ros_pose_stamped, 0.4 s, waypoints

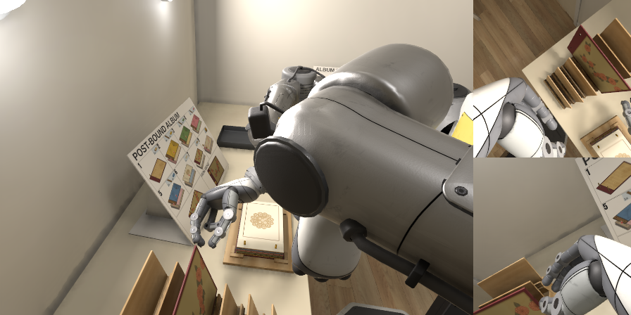R 635 164 986, 13 89 -44, 92 -28 -29, 15, tips 16 35 134, 25 66 135, 7 66 135, -11 43 71. L 477 252 1125, 2 -76 -64, 2 -64 76, 10, tips 15 -31 134, 17 -69 135, 7 -47 80, -11 -43 71. Base. Camera 533 548 1411, 11 -85 -52, -99 -15 4
right_pose: {position: {x: 0.6350, y: 0.1642, z: 0.9857}, orientation: {x: -0.725, y: -0.443, z: -0.339, w: 0.404}}
right_gripper: {position: 0.0149}
right_thumb: {thumb_x: 0.0160, thumb_y: 0.0349, thumb_z: 0.1343}
right_index: {index_x: 0.0254, index_y: 0.0659, index_z: 0.1352}
right_middle: {middle_x: 0.0067, middle_y: 0.0662, middle_z: 0.1349}
right_ring: {ring_x: -0.0108, ring_y: 0.0435, ring_z: 0.0712}
left_pose: {position: {x: 0.4768, y: 0.2521, z: 1.1245}, orientation: {x: 0.907, y: 0.013, z: 0.006, w: 0.421}}
left_gripper: {position: 0.0105}
left_thumb: {thumb_x: 0.0154, thumb_y: -0.0314, thumb_z: 0.1342}
left_index: {index_x: 0.0166, index_y: -0.0689, index_z: 0.1354}
left_middle: {middle_x: 0.0066, middle_y: -0.0472, middle_z: 0.0804}
left_ring: {ring_x: -0.0107, ring_y: -0.0429, ring_z: 0.0711}
base: {forward: 0.0000, left: 0.0000, turn_left: 0.000}

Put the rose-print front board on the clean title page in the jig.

right_pose: {position: {x: 0.6353, y: 0.2067, z: 0.9857}, orientation: {x: -0.726, y: -0.439, z: -0.335, w: 0.410}}
right_gripper: {position: 0.0150}
right_thumb: {thumb_x: 0.0160, thumb_y: 0.0359, thumb_z: 0.1343}
right_index: {index_x: 0.0254, index_y: 0.0649, index_z: 0.1352}
right_middle: {middle_x: 0.0067, middle_y: 0.0652, middle_z: 0.1349}
right_ring: {ring_x: -0.0108, ring_y: 0.0438, ring_z: 0.0704}
left_pose: {position: {x: 0.4770, y: 0.2519, z: 1.1245}, orientation: {x: 0.907, y: 0.013, z: 0.006, w: 0.421}}
left_gripper: {position: 0.0106}
left_thumb: {thumb_x: 0.0153, thumb_y: -0.0313, thumb_z: 0.1342}
left_index: {index_x: 0.0165, index_y: -0.0700, index_z: 0.1349}
left_middle: {middle_x: 0.0065, middle_y: -0.0471, middle_z: 0.0806}
left_ring: {ring_x: -0.0107, ring_y: -0.0429, ring_z: 0.0712}
base: {forward: -0.0001, left: 0.0000, turn_left: 0.000}
